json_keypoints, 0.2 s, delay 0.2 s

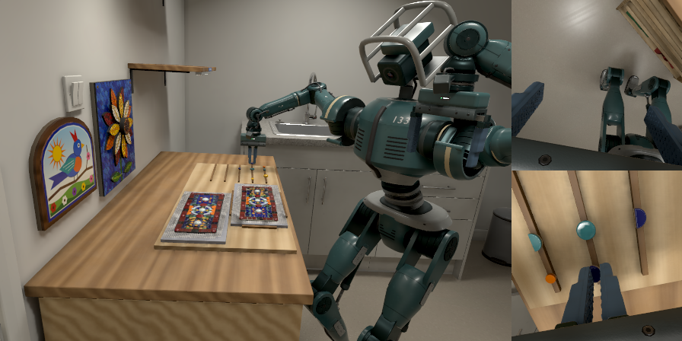R 189 -592 47, 0 0 -100, 85 -53 0, 9. L 329 292 307, 0 0 -100, 0 -100 0, 110. Base. Camera 995 629 449, -54 -79 -29, -84 55 5
{"right": {"points": [189.3, -591.7, 166.6, 176.8, -583.9, 46.6, 201.9, -599.4, 46.6]}, "left": {"points": [329.3, 292.1, 427.3, 329.3, 227.1, 307.3, 329.3, 357.1, 307.2]}, "base": [0.0, 0.0, 0.000]}

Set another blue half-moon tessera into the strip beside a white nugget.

{"right": {"points": [218.5, -525.8, 188.1, 209.8, -520.3, 68.1, 227.0, -531.0, 68.1]}, "left": {"points": [329.4, 292.0, 427.0, 329.4, 226.9, 307.1, 329.4, 356.9, 307.0]}}
